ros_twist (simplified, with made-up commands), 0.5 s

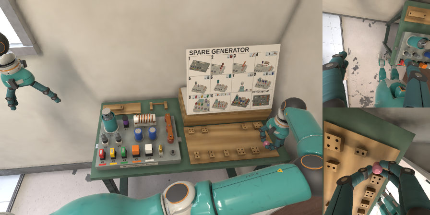R 325 -689 870, 0 0 -100, -95 -32 0, 13, tips 0 -15 145, 12 15 146, -12 15 146. L 507 215 1110, 0 0 -100, 0 -100 0, 126, tips 0 75 145, 12 -74 147, -12 -74 147. Base. Camera -43 -159 1621, 65 -10 -75, -17 -99 -1

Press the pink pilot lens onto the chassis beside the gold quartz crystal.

right_twist: {linear: {x: 0.014, y: 0.214, z: 0.046}, angular: {x: -0.01, y: 0.00, z: 0.19}}
right_gripper: {position: 0.001}
right_thumb: {thumb_x: 0.000, thumb_y: 0.012, thumb_z: -0.009}
right_index: {index_x: 0.000, index_y: -0.008, index_z: -0.005}
right_middle: {middle_x: 0.000, middle_y: -0.008, middle_z: -0.005}
left_twist: {linear: {x: 0.000, y: 0.000, z: 0.000}, angular: {x: 0.00, y: 0.00, z: 0.00}}
left_gripper: {position: 0.126}
left_thumb: {thumb_x: 0.000, thumb_y: 0.000, thumb_z: 0.000}
left_index: {index_x: 0.000, index_y: 0.000, index_z: 0.000}
left_middle: {middle_x: 0.000, middle_y: 0.000, middle_z: 0.000}
cmd_vel: {linear: {x: 0.000, y: 0.000}, angular: {z: 0.000}}
